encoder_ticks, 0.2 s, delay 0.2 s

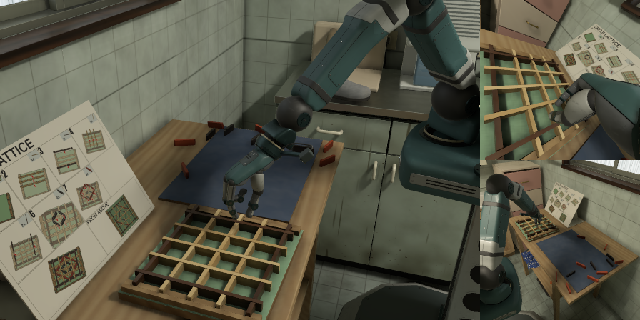R joints -53 32 104 3 9, 411 505 84, -3 12 -99, 69 72 7, 7, tips 15 31 125, 15 62 126, 6 43 74. Torso joints 545. Base. Camera 24 1308 662, 39 -80 -45, -90 -45 1
1441,2413,3234,2077,2153,7,15,31,125,15,62,126,6,43,74,545,0,0,2048

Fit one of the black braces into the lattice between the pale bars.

1442,2412,3234,2077,2151,6,15,31,125,15,62,126,6,43,73,545,-1,0,2037
